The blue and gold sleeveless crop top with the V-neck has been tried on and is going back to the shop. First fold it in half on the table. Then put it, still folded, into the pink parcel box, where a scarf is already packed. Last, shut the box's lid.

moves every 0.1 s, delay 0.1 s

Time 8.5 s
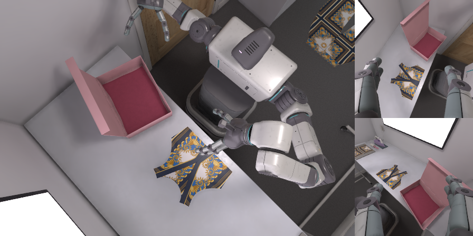C579 R475708370485556419401489511126t500425646i512574647m488574647e468756461 L528699278440578517538510592126t500575645i512426647m488426647e624720245

R502499500 L502499500
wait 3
Re498500497 Le499502500
hold
Re496503494
Re493503491
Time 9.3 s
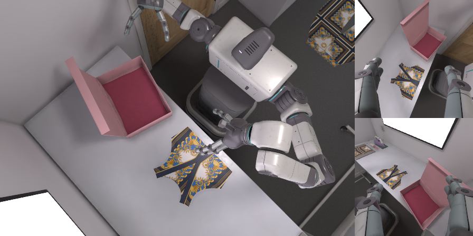C579 R475708370485556418401488511126t500425646i512574647m488574647e468756460 L528699278440578517538510592126t500575645i512426647m488426647e624720245

Re489504486 Le501499501
Re486505480
Re483506474
Re482505469
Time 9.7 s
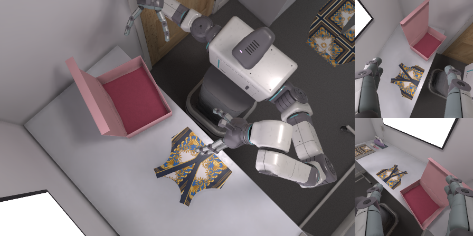C579 R475708370485556418401489511126t500425646i512574647m488574647e461759452 L527699278440578517538510592126t500575645i512426647m488426647e625720245

Re486506475
R502498501
hold
hold
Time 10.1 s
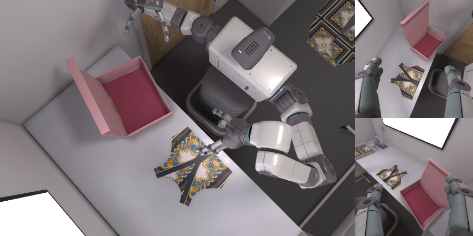C579 R475708370485556419401489511126t500425646i512574647m488574647e458760446 L527699278440578517538510592126t500575645i512426647m488426647e625720245

hold
hold
R503496501 L502495501e492504498
R504487502e506489511 L504487503e485502498
